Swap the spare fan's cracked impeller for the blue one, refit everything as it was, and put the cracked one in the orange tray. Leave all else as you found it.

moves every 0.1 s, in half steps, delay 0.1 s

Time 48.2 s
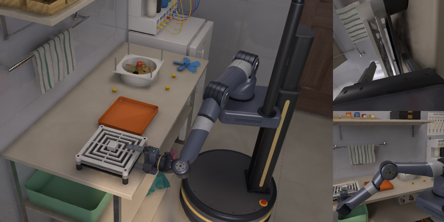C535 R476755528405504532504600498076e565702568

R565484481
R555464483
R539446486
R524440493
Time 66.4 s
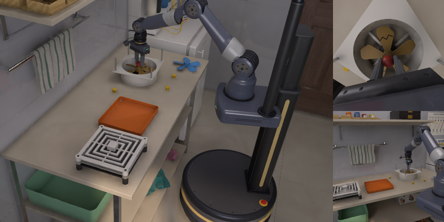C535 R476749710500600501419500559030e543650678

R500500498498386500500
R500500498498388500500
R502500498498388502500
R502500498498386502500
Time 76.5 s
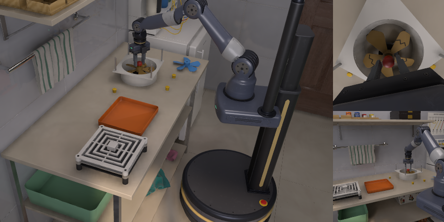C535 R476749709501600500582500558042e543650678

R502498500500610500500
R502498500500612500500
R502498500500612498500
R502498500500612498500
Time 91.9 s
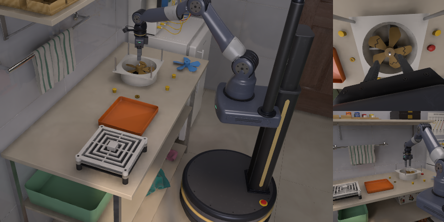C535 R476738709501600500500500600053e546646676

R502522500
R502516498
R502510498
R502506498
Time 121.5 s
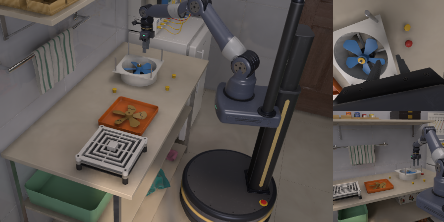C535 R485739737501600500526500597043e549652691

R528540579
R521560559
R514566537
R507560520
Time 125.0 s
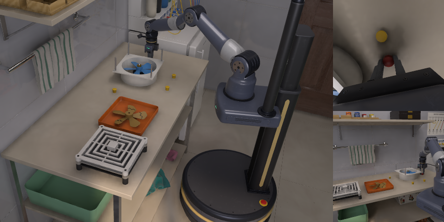C535 R490768756500600500526500597030e546672705

R500432498
R500406494
R497400486
R490400466
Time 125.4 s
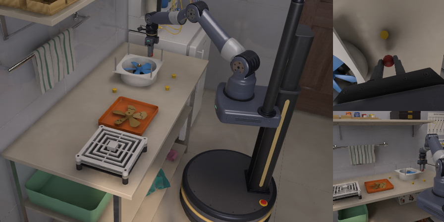C535 R490753755500600500526500597030e548665703

R483414443500498500500
R476442419
R471464403500498500500
R469480397500496498500
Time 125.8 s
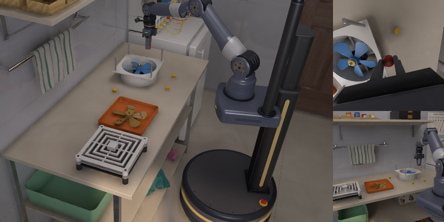C535 R486738741500600500525500597030e550654694

R469484395
R471486397498498500500
R471488399
R476504421
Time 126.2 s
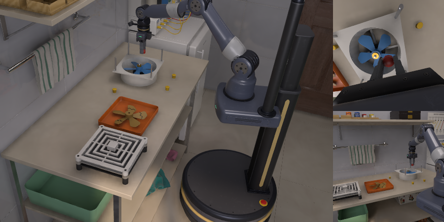C535 R479735719500600500523500597030e548647683

R485520445500498500500
R493530470
R500530492
R502526502
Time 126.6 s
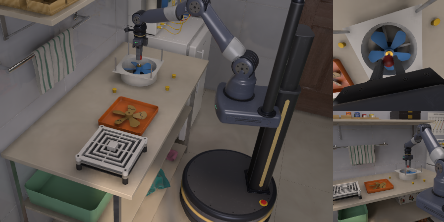C535 R476740709501600500522500598030e545647677

R502518502
hold
hold
hold
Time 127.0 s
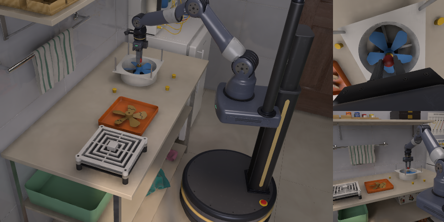C535 R476743709500600500522500598030e544648677

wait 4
R504510500
R504522502
R504526502
R504522500
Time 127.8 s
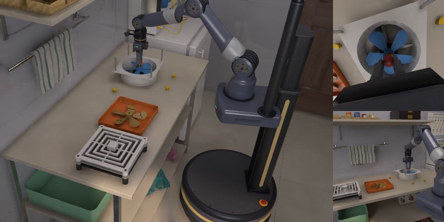C535 R476745709500600500522500598030e544649678

R502512498
hold
hold
R502504500500544500500
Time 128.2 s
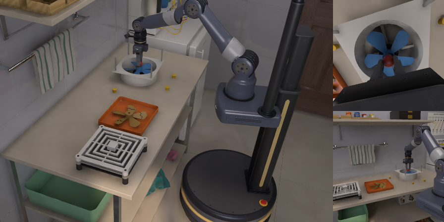C535 R476748709500600500522500598029e543650678

R502504500500588500500
R502504500500604498500
R502504500500608498500
R502504500500608498500
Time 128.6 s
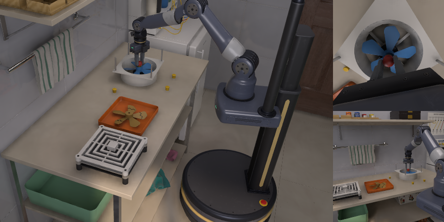C535 R476748709500600500573500569029e543650678

R502504500500608498500
R502504500500606498500
R502504500500604498500
R502504500500608498500
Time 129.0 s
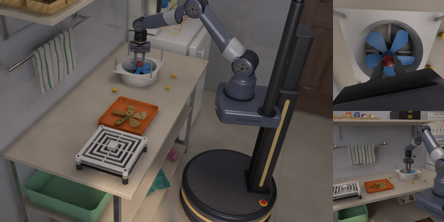C535 R476748709499600500600501497029e543650678

R502502500500606496500
R502502500500606496500
R502502500500606498500
R502502500500608498500
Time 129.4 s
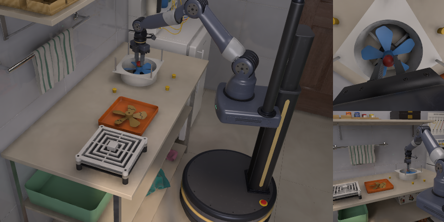C535 R476748709500600500561501421029e543650678

R502502500498606498500
R502502500498606498500
R502502500500600498512
R502502500500566500500
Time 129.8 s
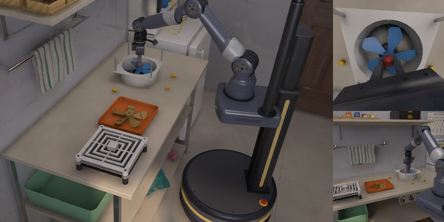C535 R476748709500600500499500400030e543650678

hold
R502498500498504500500
hold
hold
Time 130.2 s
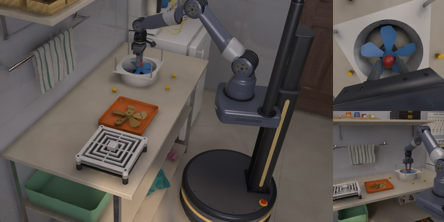C535 R476748709500600500479500402041e543650678

R502498498500454500500
R502498498500406502500
R502498500500388502500
R502498502500388502500
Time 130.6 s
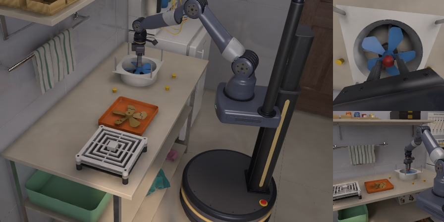C535 R476748709500600500522500402041e543650678

R502498500500388502500
R502498500500386502500
R502498500500388500500
R502498500500388500500
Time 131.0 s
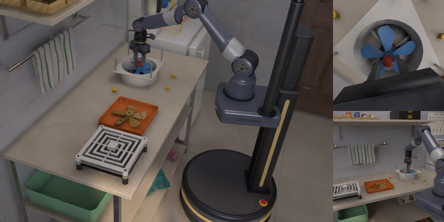C535 R476748709500600500587500450041e543650678

R502500498500388502500
R502498500500388502500
R502498500500386502500
R502498500500386500500
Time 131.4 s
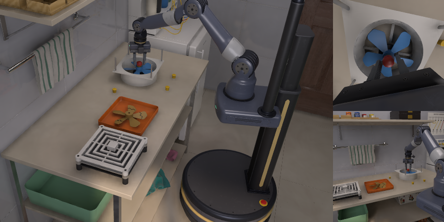C535 R476748709500600500595500531041e543650678

R502498500500388500500
R500498500500388500500
R502500500500388502500
R502500500500388502500
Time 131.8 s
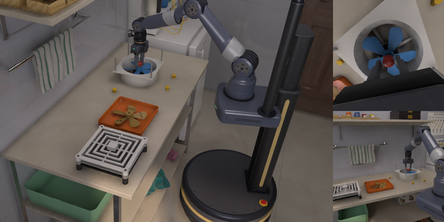C535 R476748709500600500541500591041e543650678

R502498500500388502500
R502498500500388500500
R502498500500388500500
R502498500500386500500
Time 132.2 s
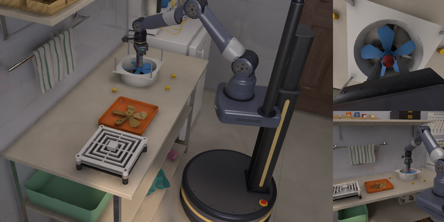C535 R476748709500600500460500592041e543650678

R502498500500388502500
R502498498500390502500
R502498500500390502500
R502498500500386500500
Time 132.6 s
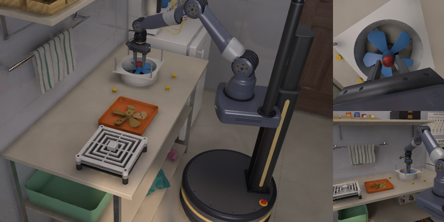C535 R476748709500600500405500532041e543650678

R502498500500388500500
R502500498500386502500
R502500500500388502500
R502498500500394502500
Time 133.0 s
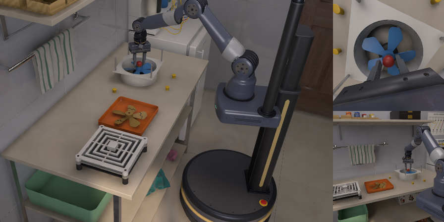C535 R476748709500600500413500451041e543650678

R502498500500434500500
hold
hold
R502498500500500500460
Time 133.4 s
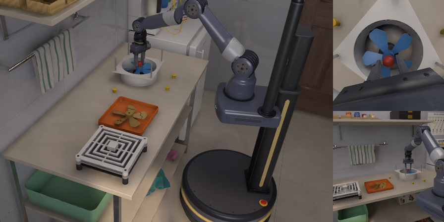C535 R476748709500600500438500421041e543650678

R502498500500500500460
R502498500500500500461
hold
hold
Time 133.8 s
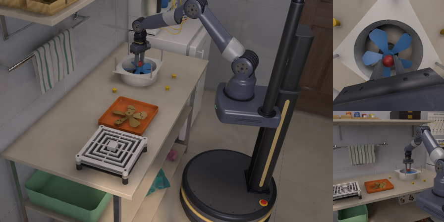C535 R476748709500600500438500421030e543650678

hold
R502498500500546500500
R502498500500592500500
R502498500500612500500
R502498500500612500500
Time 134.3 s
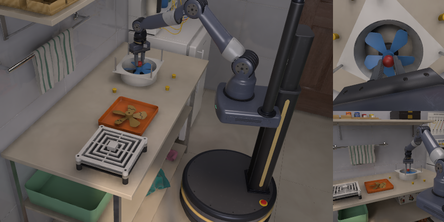C535 R476748709500600500411500454029e543650678

R502498500500612500500
R502498500500612498500
R502498500500612498500
R502498500500614498500
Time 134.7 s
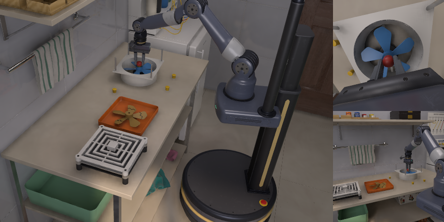C535 R476748709500600500403500525029e543650678

R502498500500614498500
R502498500500612498500
R502498500498612498500
R502498500498610498500
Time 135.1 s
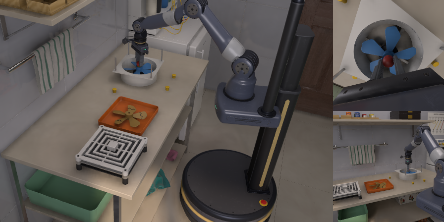C535 R476748709500600501455499589029e543650678

R502498500498612498500
R502498500498612498500
R502498500498612498500
R502498500498612500500
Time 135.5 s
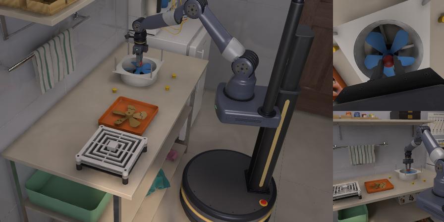C535 R476748709500600501534499594029e543650678

R502498500500612500500
R502498500500614500500
R502496500500612500500
R502496500500612498500
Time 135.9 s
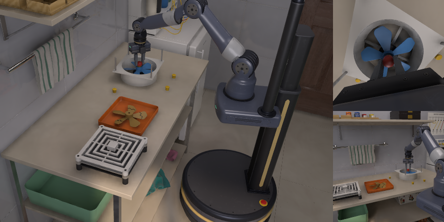C535 R476749709500600500593500537029e543650678

R502496500500610498500
R502496500500612498500
R502496500500612498500
R502496500500614498500
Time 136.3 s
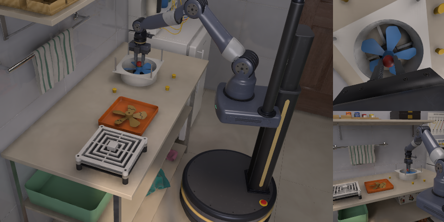C535 R476749709500600500591500458029e543650678

R502496500500614498500
R502496500500610498500
R502496500498612498500
R502496500498606498513
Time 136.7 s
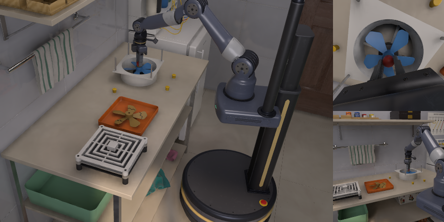C535 R476749709500600501529501404029e543650678

R502496500498564500500
R502498500498524500500
hold
hold
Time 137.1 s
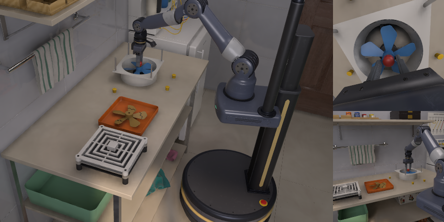C535 R476748710499600500479500402042e543650678

hold
R502500498500452500500
R502500498500406500500
R502498500500390502500
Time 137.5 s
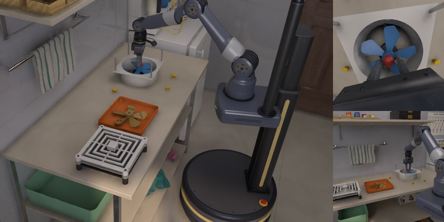C535 R476748709500600500502500400042e543650678

R502498500500390502500
R504498500500390502500
R502498500500388500500
R502498500500388500500
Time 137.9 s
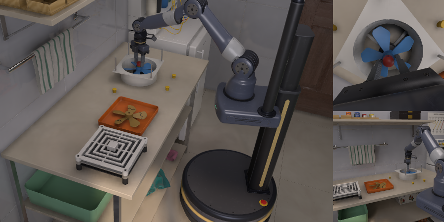C535 R476748709500600500582500442042e543650678

R502498500500388502500
R502498500500388502500
R502498500500388502500
R502500498500388500500
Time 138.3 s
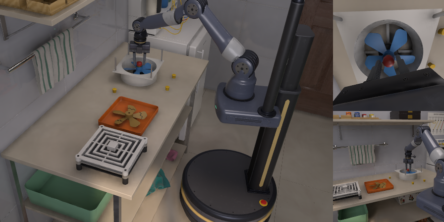C535 R476748709500600500599500512042e543650678

R502498500500390500500
R502498500500390502500
R502498500500388502500
R502498500500386500500
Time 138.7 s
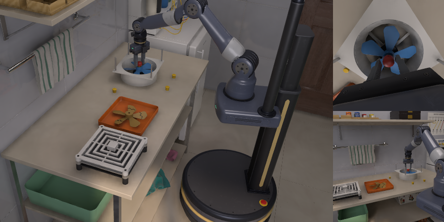C535 R476748709500600500559500581042e543650678

R502498500500388500500
R502498500500390500500
R502498500500388502500
R502500500500388502500
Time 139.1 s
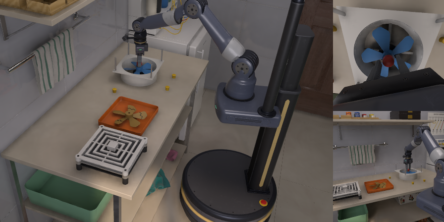C535 R476748709500600500479500598042e543650678

R502498500500390500500
R502498500500390500500
R502498500500390502500
R502498500500388502500
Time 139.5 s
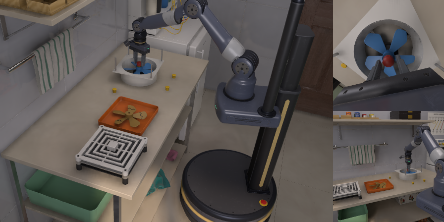C535 R476748709500600500414500551042e543650678

R502498500500386500500
R502500500500388500500
R502498500500388502500
R502498500500390502500
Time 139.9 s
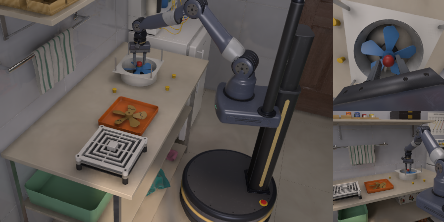C535 R476748709500600500405500470042e543650678

R502498500500396500500
R502498498500432500500
R502498498
hold
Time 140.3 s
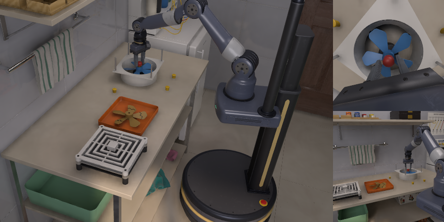C535 R476748709500600500438500421042e543650678

R502500500500500500460
R502498500500500500460
R502498500500500500461
hold
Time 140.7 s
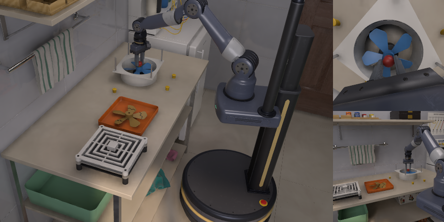C535 R476748709500600500439500421031e543650678

hold
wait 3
R502498500500546500500
R502498500500592500500
R502498500500610500500
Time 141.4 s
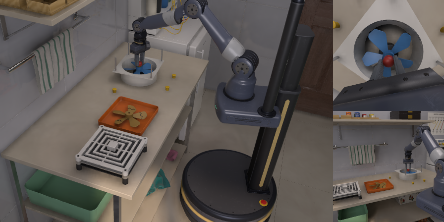C535 R476748709500600500429500430030e543650678

R502498500500614500500
R502498500500612500500
R502498500500612498500
R502498500500610498500
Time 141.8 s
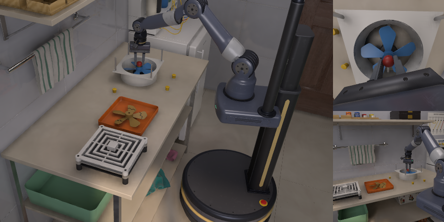C535 R476748709500600500401500515030e543650678

R502498500500612498500
R502498500500614498500
R502496500500612498500
R502496500498610498500
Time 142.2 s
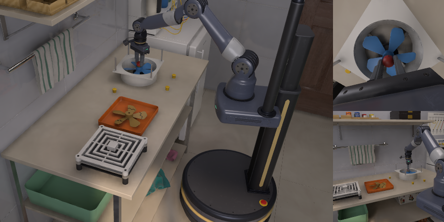C535 R476749709499600501437499578030e543650678

R502496500498612498500
R502496500498612498500
R502496500498612498500
R502496500498612500500
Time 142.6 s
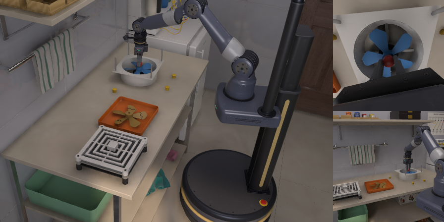C535 R476749709500600501515499599030e543650678

R502496500500614500500
R502496500500612500500
R502496500500612500500
R502496500500612500500
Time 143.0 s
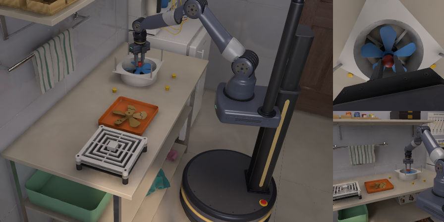C535 R476749709500600500588500547030e543650678

R502496500500612498500
R502496500500614498500
R502496500500612498500
R502496500500614498500
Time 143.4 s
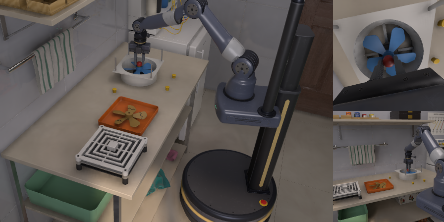C535 R476749709500600500597500477030e543650678

R502496500500612498500
R502496500500610498500
R502496500500610498500
R502496500500612498500
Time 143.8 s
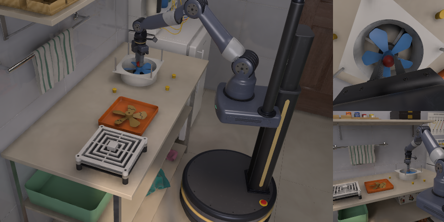C535 R476749709500600500548500412030e543650678

R502496500498604498512
R502496500498566500500
hold
R502498498500504500500
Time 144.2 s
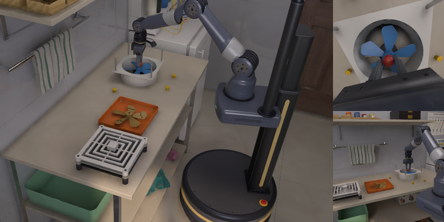C535 R476748710500600500481500402040e543650678

hold
hold
hold
R502500500500452500500
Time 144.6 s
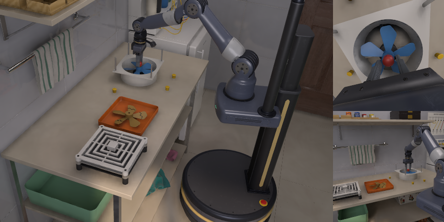C535 R476748709500600500479500402042e543650678

R502500500500406500500
R502498500500390500500
R502498500500388502500
R502498500500388502500
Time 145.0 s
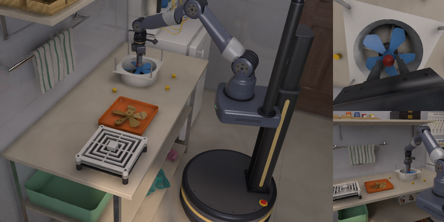C535 R476748709500600500542500409042e543650678

R502498500500388502500
R502498500500388500500
R502498500500388500500
R502498500500388502500
